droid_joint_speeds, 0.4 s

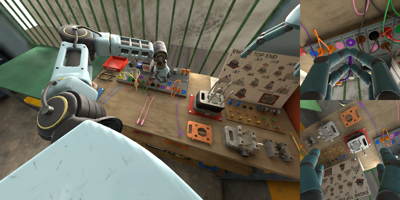R joints 126 -11 -128 24 -36 107 121, 547 -25 1226, 0 0 -100, 0 100 0, 112, tips 19 -66 131, 19 66 131, -19 66 131, -19 -66 131. L joints 109 65 -120 103 -99 62 136, 533 331 942, 31 3 -95, -9 100 0, 0, tips 19 6 130, 19 -6 130, -19 -8 131, -19 9 131. Torso joints 707. Base. Head 43 54. Camera 108 52 1398, 43 40 -81, 68 -74 0

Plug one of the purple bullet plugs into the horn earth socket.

[0.01, 0.01, 0.00, 0.03, 0.00, -0.01, 0.01, 0.00, 0.000, 0.000, 0.000, 0.000, 0.000, 0.000, 0.000, 0.000, 0.000, 0.000, 0.000, 0.000, -0.26, -0.04, -0.02, -0.12, -0.08, -0.30, 0.02, 1.00, 0.000, 0.000, 0.000, 0.000, 0.000, 0.000, 0.000, 0.000, 0.000, 0.000, 0.000, 0.000, 0.000, 0.000, 0.000, 0.000, 0.00, 0.00]
